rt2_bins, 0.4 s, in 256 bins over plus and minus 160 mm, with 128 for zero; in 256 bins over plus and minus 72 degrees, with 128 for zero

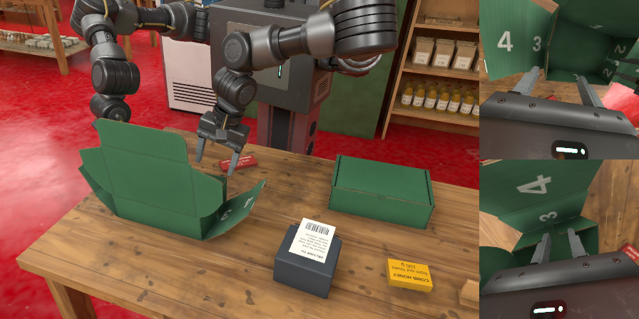R 534 -137 84, -16 -4 -99, -97 -19 16, 34. L 455 83 156, 11 -21 -97, 23 -95 23, 75. Base. Camera 1038 535 665, -69 -45 -56, -55 83 1

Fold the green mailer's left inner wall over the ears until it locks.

0 128 128 128 128 128 128 171 110 207 132 112 120 130 81 128 128 128
